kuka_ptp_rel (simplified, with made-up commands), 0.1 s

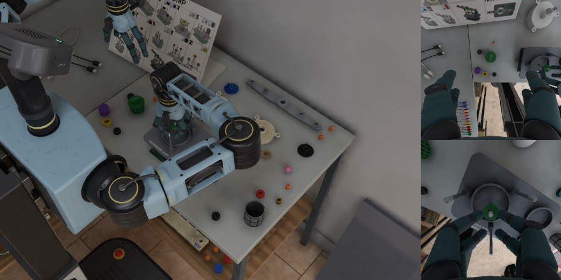R joints 94 23 -99 108 -89 82 -34, 391 -18 142, 1 0 -100, 49 -87 1, 23, tips 19 -20 131, 19 19 131, -19 15 129, -19 -15 130. L joints 118 54 -100 108 -71 97 -37, 438 218 296, 0 0 -100, 0 -100 0, 112, tips 19 66 131, 19 -66 131, -19 -66 131, -19 66 131. Torso joints 752. Base. Camera -145 -675 1230, 43 41 -81, 68 -73 0

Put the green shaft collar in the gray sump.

R: PTP_REL {A1 -0.24, A2 -0.14, A3 -0.18, A4 -0.13, A5 -0.28, A6 -0.20, A7 0.05}
R: GRIP(7.4)
